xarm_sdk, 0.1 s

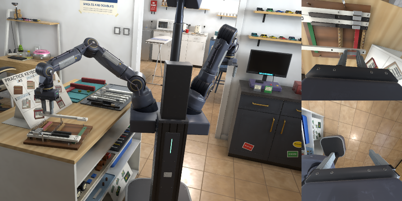R 285 -425 1109, 0 0 -100, 0 -100 0, 110. L -167 666 969, 0 0 -100, 16 99 0, 27. Base. Camera -1444 238 1544, 93 -8 -35, -6 -100 8
right.set_servo_cartesian([285.3, -425.4, 1108.6, -179.9, 0.1, 0.0])
right.set_gripper_position(850)
left.set_servo_cartesian([-166.7, 665.8, 969.4, -179.8, 0.2, 170.7])
left.set_gripper_position(211)
base.move(0.0, 0.0, 0.0)

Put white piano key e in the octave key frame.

right.set_servo_cartesian([285.0, -425.4, 1108.6, -180.0, 0.1, 0.0])
left.set_servo_cartesian([-209.0, 679.9, 964.5, -179.7, -0.3, 171.6])
left.set_gripper_position(2)
base.move(-0.2, 0.0, 0.0)
